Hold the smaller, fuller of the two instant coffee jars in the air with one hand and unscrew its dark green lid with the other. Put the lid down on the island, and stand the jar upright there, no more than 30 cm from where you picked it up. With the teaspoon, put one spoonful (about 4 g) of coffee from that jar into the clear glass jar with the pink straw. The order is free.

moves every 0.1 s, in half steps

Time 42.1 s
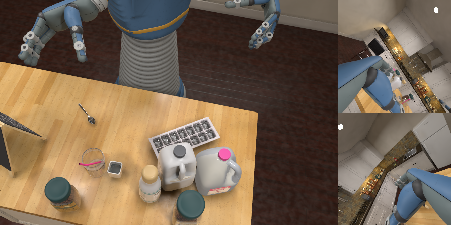C559 R422685410495529404402515510153t526483696i537667699m507668700r478668694e474592548 L584711485412511454452487587154t526517696i537333698m507332700r478331694e642632623

R496498502 L496498502
L496498502 E510499
E536496
E568493
E594490
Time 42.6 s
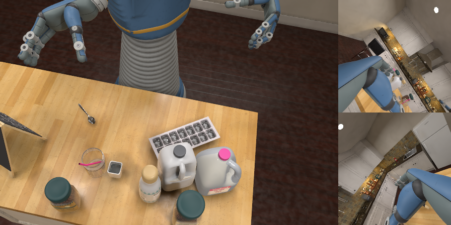C559 R422685410495529404402515510153t526483696i537667699m507668700r478668694e474592548 L584711485412511454452487587154t526517696i537333698m507332700r478331694e642632623

R499498502 E602489
E590491
E560494
hold
hold
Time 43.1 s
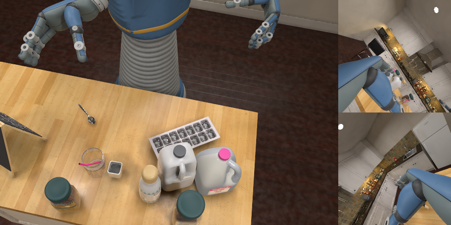C559 R422685410495529404402515510153t526483696i537667699m507668700r478668694e474592548 L584712485412511454452487587154t526517696i537333698m507332700r478331694e642632623

hold
hold
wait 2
R496502497t500503501i500497501m500497500r500497500e491498478 L497502504505500497500t500497501i500503501m500503500r500503500
R495510491502498500500t500511502i500489501m500488500r500488500e479496466 L497508506509502493500t500489502i500511501m500512500r500512500
R493520481504494503500t500511501i500489501m500488500r500488500 L495516507518502489500t500489501i500511501m500512500r500512500
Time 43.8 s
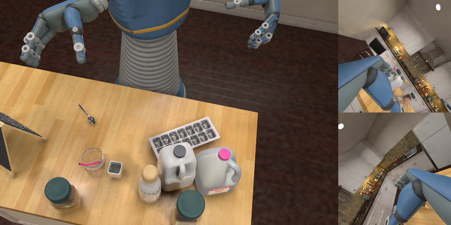C559 R422686409495530405401514509143t527490698i537658700m507660700r478660694e472591547 L584713486412515455453485587143t527510698i537342700m507340700r478340694e641630623

R488530472508492503500t500511500i500489500m500488500r500488500 L495524507525502484500t500488500i500511500m500512500r500512500
R487536466508490503500t500510500i500489500m500488500r500488500 L495530507532504479500t500490500i500511500m500512500r500512500
R488540462510490504500t500512500i500489500m500488500r500488500 L495536507534504475500t500497500i500501500m500501500r500506500
R490544462510490504500t500513500i500489500m500488500r500489500 L495538507537504473500t500491501i500504500m500503500r500506500
R488542460510490504500t500504500i500499500m500499500r500496500 L497542508539504474500t500497500m500504500e390418424
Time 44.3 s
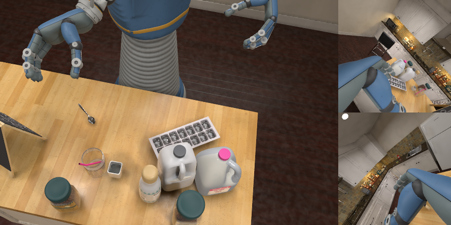C559 R421695400502536407401511502107t527508698i537641700m507641700r478642694e466591534 L584723488415539464451471582120t527497699i537351700m507350700r478353694e628617619

R490542460510490504500t500513500i500493500m500496500r500496500 L497540508539504474500t500496500m500505500r500503500e369418407
R488542460510488504500t500501500i500499500m500499500r500498500 L497542508539504474500t500502500i500499500m500501500e364430402
R490542462509488506500t500512500i500493500m500495500 L495542507537506473500t500489501i500507501m500503500r500501500e369448405
R490542462509490506500t500497500i500500499m500498500 L495542507537506473500t500498500i500503500m500502500e373464405
R492542462509490506500 L497542508539506474500t500495500e372476403
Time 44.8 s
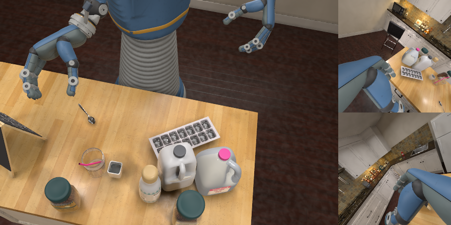C559 R419706390509543410400507494097t527515698i537637699m507639700r478640694e459594520 L584734490424562482447457573108t527491699i537357700m507356700r478355694e601602602

R494540461510490504500i500502500 L497544508539504474500t500486500i500507500m500506500e374486401
R494540463510490504500 L497544506534504475500t500500499i500500499m500501500e387500405
R492538462510490504500 L498544502526502478500t500507499m500499500e406512414
R491540464509488506500 L505542495510498485500i500495500e461520441
R493538465509488506500 L510540489497494491500i500498500e524524473
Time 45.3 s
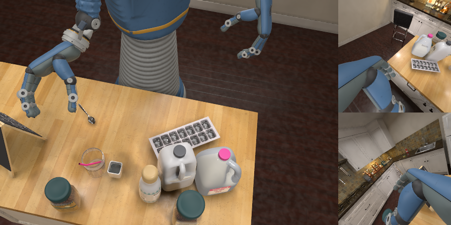C559 R417717380515550415401505485101t526511698i537639700m507639700r478640694e453598508 L584745490435576496440452564111t527493698i537356700m507356700r478355694e578601585

R496532471507490505500 L512532486484492499500e586528507
R499524478506494503500 L514524486477492503500e625536530
R499520482506496503500 L514520488475490506500e651550546
R497518481506496503500 L512516486477490506500e665566556
R495518481506494503500 L510516487479490507500
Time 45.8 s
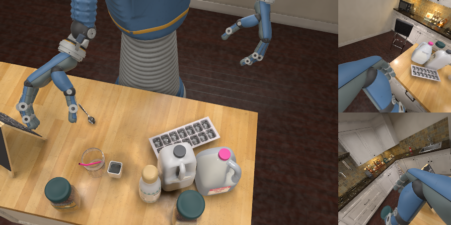C559 R417724375518555419402503480101t526511698i537639700m507639700r478640694e449602500 L587751485434572480437461567112t527494698i537356700m507356700r478355694e605608593

R493518483504494503500 L508516485479492507500
R493516483504496503500 L508516487479492507500
R495518483504496503500 L510516487479492507500
R497520481504494503500 L513518484474490508500e644660561
R497522477506494503500 L515520482472488508500e630676559
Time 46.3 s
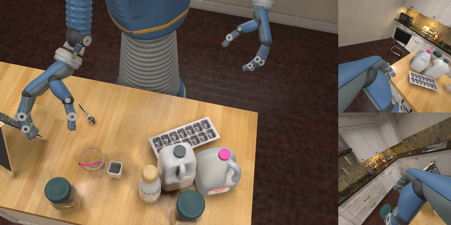C559 R416729370521558422403502475101t526511698i537639700m507639700r478640694e445605494 L589756480434566465434470569112t527494698i537356700m507356700r478355694e638633608

R494526477506494503500 L517522480470488509500e611684554
R494526475506494503500 L520522479468488511500e590682548
R494526475506494503500 L518524478468488511500e569678537
R494526473506492503500 L518524478466486511500e555672535
R494528473507492505500 L518526478466486511500e539662524
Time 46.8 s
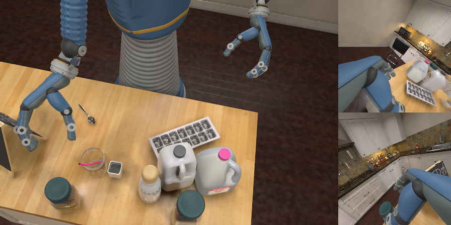C559 R415736363524563426405501470101t526511698i537639700m507639700r478640694e441609488 L592761473435553446429482568112t527494698i537356700m507356700r478355694e657668618

R494528475505492505500 L518528478466486511500e527654520
R496528473506492503500 L518528476466486511500e517650511
R496530471508492503500 L518530475466486513500e506642503
R495530469508492503500 L518532473464486513500e497636493
R495530469507492505500 L518534473464484513500e490626484
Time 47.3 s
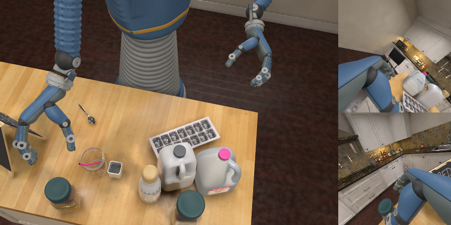C559 R414745355527568432407501463101t526511698i537639700m507639700r478640694e438615481 L596767465437533429424494565112t527494698i537356700m507356700r478355694e660698620

R494528471505494505500 L516532476466486511500e485614479
R495522479504494503500 L511524483472488508500e483590477
R498512488504496503500 L506516491481492507500
R498502498 L503506496489494504500
hold
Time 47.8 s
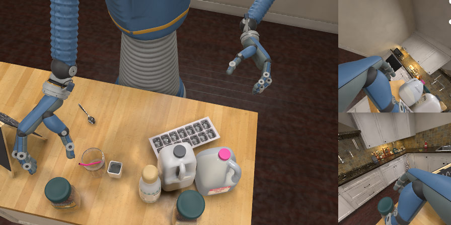C559 R414749351529571436408501460101t526511698i537639700m507639700r478640694e436620477 L598771460441518421420501560112t527494698i537356700m507356700r478355694e658715618

hold
hold
hold
hold
R499496504
R499494506 L499494506
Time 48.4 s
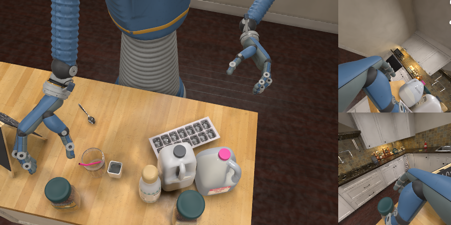C559 R414749351528571435408500460101t526511698i537639700m507639700r478640694e437620476 L598771460442517421420500559112t527494698i537356700m507356700r478355694e658716617

R499492508
L501494506
hold
hold
R502494502
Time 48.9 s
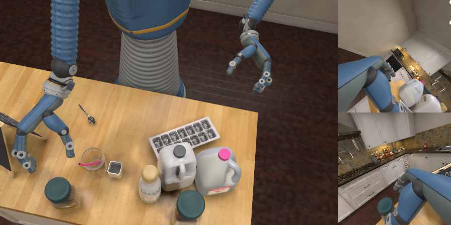C559 R413749351528571435408500460101t526511698i537639700m507639700r478640694e436619477 L598770461442517421420500559112t527494698i537356700m507356700r478355694e658716618

hold
R498498500
R495506491
R494518477
R496532461498500500500
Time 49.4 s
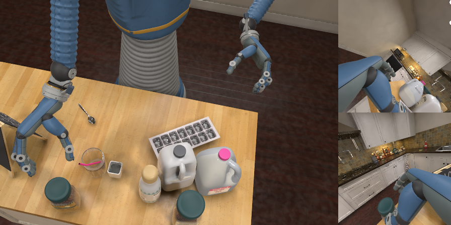C559 R413751348528571436408500460101t526511698i537639700m507639700r478640694e436621475 L598770461442517421420500559112t527494698i537356700m507356700r478355694e658716618

R500544451
R510548451
R515546456
R520540465
R517534470
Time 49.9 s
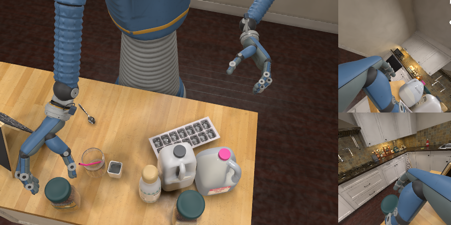C559 R415763337529571435408501460101t526511698i537639700m507639700r478640694e438634466 L598770460442518421420500559112t527494698i537356700m507356700r478355694e658715618

R516530474
R514526476
R511518481
R508510489
hold
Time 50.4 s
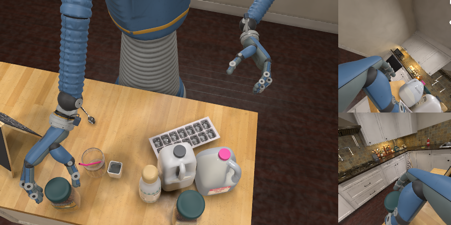C559 R418768332529571435408500460101t526511698i537639700m507639700r478640694e442642462 L598770460442518421420500559112t527494698i537356700m507356700r478355694e658715618

hold
hold
hold
hold
Rt500505500i500495500m500495500r500495500
hold
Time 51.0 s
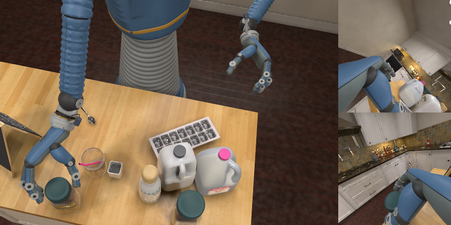C559 R418768332528570435408500460096t527514698i537636700m507636700r478637694e442642462 L598770460442517421420500559112t527494698i537356700m507356700r478355694e658716618

Ri500495500m500495500r500495500
Rt500504500i500495500m500495500r500495500
Rt500504500i500495500m500495500r500495500
Ri500495500m500495500r500495500
Rt500504500i500495500m500495500r500495500
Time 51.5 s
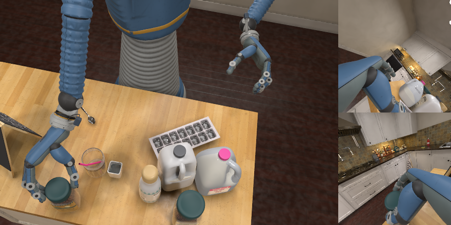C559 R418768332528570435408500460083t527519698i537628700m507628700r478630694e442642462 L598770461442517421420500559112t527494698i537356700m507356700r478355694e658716618

Rt500504500i500495500m500495500r500495500
Rt500504500i500495500m500495500r500495500
Ri500498500m500499500r500494500
Rt501516498i500492499m500496499
Rt501528496i500486498m500493498
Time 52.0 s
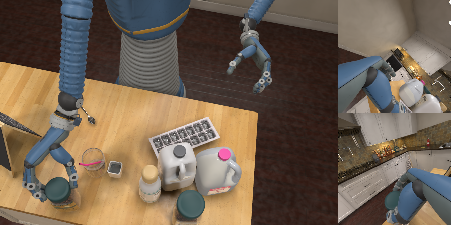C559 R418768332528570435408500460077t527523698i537625700m507626700r478622694e442642462 L598770460442517421420500559112t527494698i537356700m507356700r478355694e658716618

R499496504t502532495i500483498m500491498
Rt502533494i500480497m500487497
Rr500497500
Rt502532495
hold
hold
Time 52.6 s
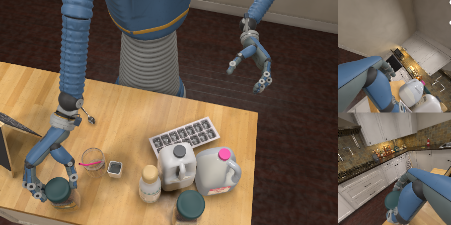C559 R418768332528570435408500460075t527524698i537624700m507626699r478619694e442642461 L598770461442517421420500559112t527494698i537356700m507356700r478355694e658716618

hold
hold
R497494506
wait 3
R497488506
R497478508
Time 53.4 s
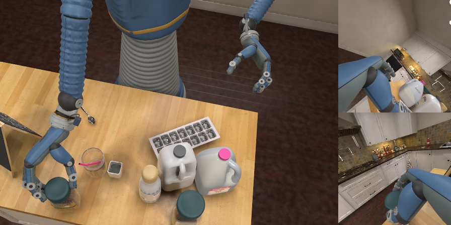C559 R417768332529570435408500460075t527524698i537624700m507626699r478618694e442642462 L598770460442517421420500559112t527494698i537356700m507356700r478355694e658716618

R497458508
R496434510
R496406512
R496384515
R499370518500496502500
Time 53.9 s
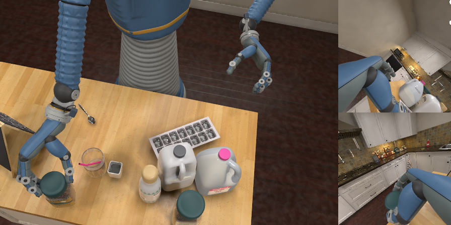C559 R417755333529570435408500460075t526524698i537624700m507626699r478618694e443632468 L598770461441517421420501560112t527494698i537356700m507356700r478355694e658716618

R504364523
R512368528502492502500
R523372534500490500500
R538380544500488500500
R550394556500486500500
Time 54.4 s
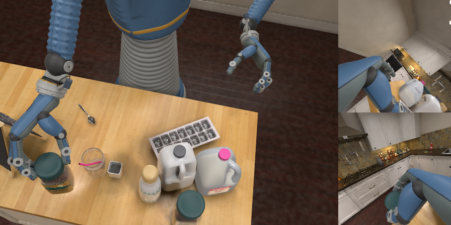C559 R420727339532571437411500455075t526524698i537624700m507626699r478618694e444614483 L598770460441517421420500560112t527494698i537356700m507356700r478355694e658716618

R564410567500484500500
R575428575500484500500
R585450580500482500500
R592466583500482500500
R598482584502482498500
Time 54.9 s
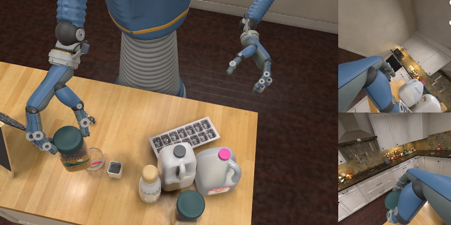C559 R437713356538571440417499445075t526524698i537624700m507626699r478618694e445600501 L598770461441517421420500560112t527494698i537356700m507356700r478355694e658716618

R602492583502482498500e520478542
R607502582502482498500e521484534
R607508580502480498500e520490527
R609512578502480498500e519494523
R609512578502480498500
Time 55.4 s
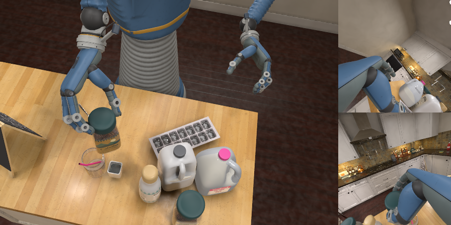C559 R461714373545571446424499435075t526524698i537624700m507626699r478618694e449595512 L598770461441517421420500560112t527494698i537356700m507356700r478355694e658716617

R609512578502482498500
R609512578502482498500
R609514578502480498500
R610514576502480498500
R610518574502480498500
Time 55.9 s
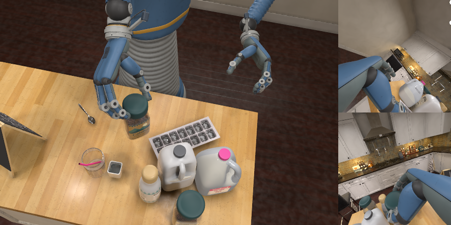C559 R486718390551571452433498426075t526524698i537624700m507626699r478618694e456593519 L598770461441517421420500559112t527494698i537356700m507356700r478355694e658716617

R610520570502480498500
R611526568502480498500
R611528564502480498500t504533495i499481497
R612530562502480498500
R612528562502482498500
